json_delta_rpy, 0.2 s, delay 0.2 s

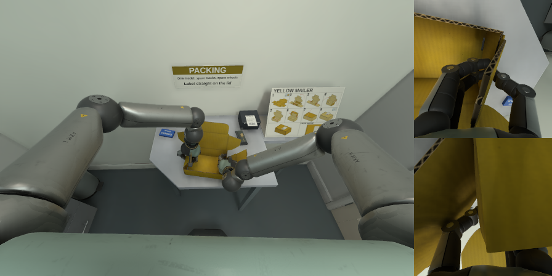R 523 -96 852, 77 -3 -64, 7 100 4, 0, tips 0 -7 144, 23 8 146, 0 7 146, -23 7 146. L 520 107 867, 6 19 -98, 1 98 19, 0, tips 0 20 142, 23 4 137, 0 5 141, -23 -29 149. Base. Head 1 53. Camera 129 1 1564, 60 1 -80, 2 -100 0

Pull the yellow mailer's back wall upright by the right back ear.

{"right": {"position": {"x": -1.6, "y": -0.1, "z": -0.3}, "rotation": {"roll": -0.1, "pitch": -0.1, "yaw": -0.4}}}
